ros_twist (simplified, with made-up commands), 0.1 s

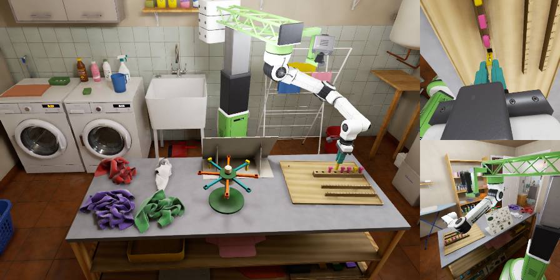R 728 220 125, 0 0 -100, 89 -46 0, 11. Base. Camera 1481 -978 1074, -74 37 -56, 44 90 0

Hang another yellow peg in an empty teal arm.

twist: {linear: {x: -0.008, y: -0.072, z: 0.094}, angular: {x: 0.00, y: -0.01, z: -0.05}}
gripper: {position: 0.000}
cmd_vel: {linear: {x: 0.000, y: 0.000}, angular: {z: 0.00}}
